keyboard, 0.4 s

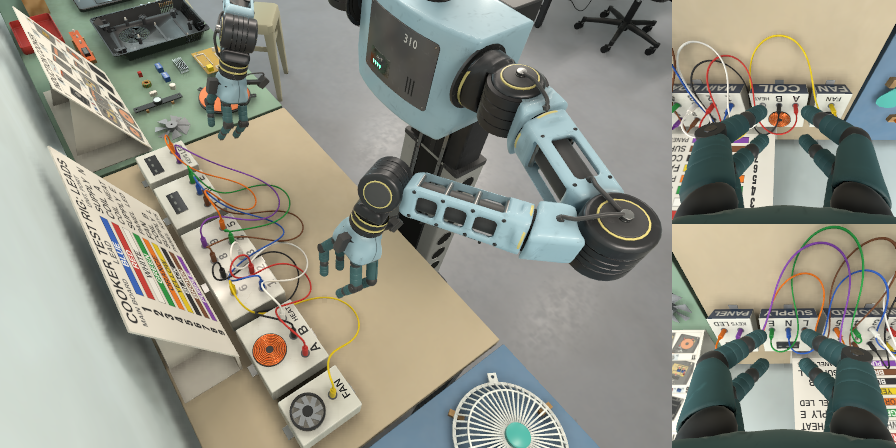R -231 704 803, -25 95 -18, 57 -1 -82, 34, tips 18 -25 131, 19 25 131, -19 25 131, -19 -25 131. L 37 703 410, -26 95 -17, 56 0 -83, 34, tips 19 25 131, 19 -25 131, -19 -25 131, -19 25 131. Base. Camera 912, 3 80 60, 100 -4 0

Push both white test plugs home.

R> x1 L> d1
